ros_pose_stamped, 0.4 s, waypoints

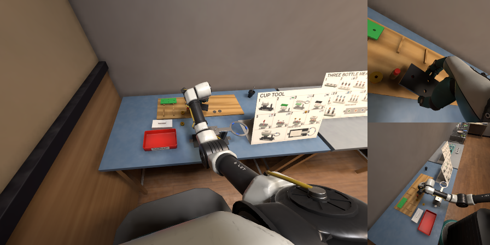R 643 -283 88, -1 0 -100, 90 -45 -1, 51, tips 15 14 125, 24 80 125, 6 80 125, -10 43 56, -22 42 51. Base. Head -15 50. Camera 68 -23 663, 62 -17 -77, -26 -97 0
pose: {position: {x: 0.6427, y: -0.2831, z: 0.0885}, orientation: {x: -0.850, y: -0.527, z: 0.003, w: 0.002}}
gripper: {position: 0.0510}
thumb: {thumb_x: 0.0154, thumb_y: 0.0137, thumb_z: 0.1247}
index: {index_x: 0.0239, index_y: 0.0797, index_z: 0.1254}
middle: {middle_x: 0.0062, middle_y: 0.0797, middle_z: 0.1252}
ring: {ring_x: -0.0102, ring_y: 0.0433, ring_z: 0.0556}
little: {little_x: -0.0220, little_y: 0.0421, little_z: 0.0509}
base: {forward: 0.0000, left: 0.0000, turn_left: 0.000}
head: {pan: -0.263, tilt: 0.872}

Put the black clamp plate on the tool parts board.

pose: {position: {x: 0.6420, y: -0.2836, z: 0.0892}, orientation: {x: -0.850, y: -0.527, z: 0.002, w: 0.002}}
gripper: {position: 0.0365}
thumb: {thumb_x: 0.0162, thumb_y: 0.0300, thumb_z: 0.1226}
index: {index_x: 0.0232, index_y: 0.0717, index_z: 0.1244}
middle: {middle_x: 0.0060, middle_y: 0.0707, middle_z: 0.1234}
ring: {ring_x: -0.0103, ring_y: 0.0436, ring_z: 0.0554}
little: {little_x: -0.0214, little_y: 0.0416, little_z: 0.0513}
base: {forward: 0.0017, left: 0.0006, turn_left: 0.038}
